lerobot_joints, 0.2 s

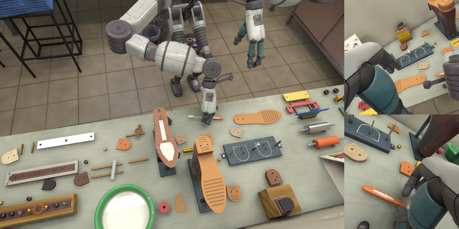R joints 123 52 -94 111 45 -83 89, 805 -251 8, 6 -4 -100, 90 -44 7, 12, tips 24 35 133, 26 80 135, 8 54 93. L joints 142 24 -79 109 72 -98 82, 692 -81 293, 0 0 -100, -100 0 0, 119, tips 22 14 152, 30 -130 154, 6 -130 154. Torso joints 280. Base. Camera 1236 -602 909, -47 18 -86, 31 95 3
{"right_j1.pos": 122.8, "right_j2.pos": 52.2, "right_j3.pos": -93.9, "right_j4.pos": 110.5, "right_j5.pos": 44.7, "right_j6.pos": -82.7, "right_j7.pos": 89.1, "right_grip.pos": 10, "right_thumb_x.pos": 24.4, "right_thumb_y.pos": 35.3, "right_thumb_z.pos": 133.0, "right_index_x.pos": 26.0, "right_index_y.pos": 80.4, "right_index_z.pos": 135.1, "right_middle_x.pos": 8.5, "right_middle_y.pos": 54.1, "right_middle_z.pos": 93.0, "left_j1.pos": 142.0, "left_j2.pos": 23.5, "left_j3.pos": -79.0, "left_j4.pos": 108.8, "left_j5.pos": 72.3, "left_j6.pos": -98.1, "left_j7.pos": 82.2, "left_grip.pos": 100, "left_thumb_x.pos": 21.5, "left_thumb_y.pos": 13.5, "left_thumb_z.pos": 151.9, "left_index_x.pos": 29.9, "left_index_y.pos": -129.6, "left_index_z.pos": 153.6, "left_middle_x.pos": 5.8, "left_middle_y.pos": -130.2, "left_middle_z.pos": 154.5, "t1.pos": 280.3, "forward.pos": 0.0, "left.pos": 0.0, "turn_left.pos": 0.0}

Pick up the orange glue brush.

{"right_j1.pos": 122.3, "right_j2.pos": 52.2, "right_j3.pos": -94.0, "right_j4.pos": 110.4, "right_j5.pos": 44.2, "right_j6.pos": -82.4, "right_j7.pos": 89.3, "right_grip.pos": 10, "right_thumb_x.pos": 24.5, "right_thumb_y.pos": 34.7, "right_thumb_z.pos": 132.9, "right_index_x.pos": 25.6, "right_index_y.pos": 80.1, "right_index_z.pos": 135.4, "right_middle_x.pos": 8.2, "right_middle_y.pos": 54.2, "right_middle_z.pos": 93.3, "left_j1.pos": 142.0, "left_j2.pos": 23.5, "left_j3.pos": -79.0, "left_j4.pos": 108.8, "left_j5.pos": 72.3, "left_j6.pos": -98.1, "left_j7.pos": 82.2, "left_grip.pos": 100, "left_thumb_x.pos": 21.5, "left_thumb_y.pos": 13.5, "left_thumb_z.pos": 151.9, "left_index_x.pos": 29.9, "left_index_y.pos": -129.6, "left_index_z.pos": 153.6, "left_middle_x.pos": 5.8, "left_middle_y.pos": -130.2, "left_middle_z.pos": 154.5, "t1.pos": 280.3, "forward.pos": 0.0, "left.pos": 0.0, "turn_left.pos": 0.0}
